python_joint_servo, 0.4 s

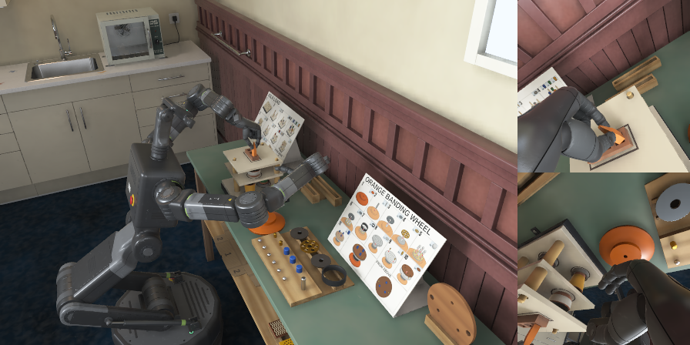R joints 122 50 -97 72 -33 103 -80, 513 -205 202, -43 90 -9, -7 -13 -99, 52, tips 15 13 124, 24 80 125, 6 81 125, -10 41 66, -22 39 59. L joints 139 17 -82 102 86 -96 89, 485 -20 262, 4 -7 -100, -100 -6 -3, 0, tips 19 -39 123, 16 -57 124, 6 -45 62, -10 -43 56, -22 -42 51. Torso joints 116. Base. Camera -83 -1591 1120, 30 81 -51, 93 -37 -4
right.servo_j([2.138, 0.877, -1.685, 1.254, -0.576, 1.801, -1.402])
right.gripper.move(0.052)
right.move_thumb(0.015, 0.013, 0.124)
right.move_index(0.024, 0.080, 0.125)
right.move_middle(0.006, 0.081, 0.125)
right.move_ring(-0.010, 0.041, 0.066)
right.move_little(-0.022, 0.039, 0.059)
left.servo_j([2.433, 0.300, -1.434, 1.779, 1.500, -1.669, 1.558])
left.gripper.move(0.000)
left.move_thumb(0.019, -0.039, 0.123)
left.move_index(0.016, -0.057, 0.124)
left.move_middle(0.006, -0.045, 0.062)
left.move_ring(-0.010, -0.043, 0.056)
left.move_little(-0.022, -0.042, 0.051)
torso.move(0.116)
base.move(0.000, 0.000, 0.000)

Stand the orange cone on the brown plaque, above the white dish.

right.servo_j([2.138, 0.875, -1.685, 1.251, -0.576, 1.803, -1.403])
right.move_thumb(0.015, 0.014, 0.124)
right.move_little(-0.021, 0.039, 0.059)
left.servo_j([2.420, 0.299, -1.447, 1.795, 1.491, -1.660, 1.571])
left.move_thumb(0.019, -0.038, 0.123)
left.move_index(0.016, -0.058, 0.124)
left.move_ring(-0.011, -0.042, 0.056)
left.move_little(-0.021, -0.041, 0.051)
